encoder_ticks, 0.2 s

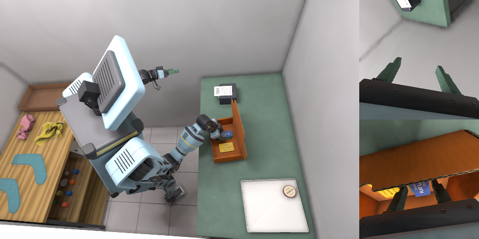R joints 28 -8 -3 103 -23 -94 30, 500 -244 31, 37 -24 -89, 54 84 0, 54. L joints 26 23 -13 129 13 -61 51, 530 213 231, 92 -22 -33, 0 84 -54, 79. Torso joints 482. Base. Camera 125 -663 1229, 18 49 -85, 77 -61 -19
2371,1955,2015,3221,1790,984,2391,54,2341,2310,1905,3515,2194,1351,2631,79,482,0,0,2048

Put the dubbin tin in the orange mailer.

2377,1963,2026,3278,1797,930,2361,54,2341,2310,1904,3515,2194,1351,2631,79,483,0,0,2048
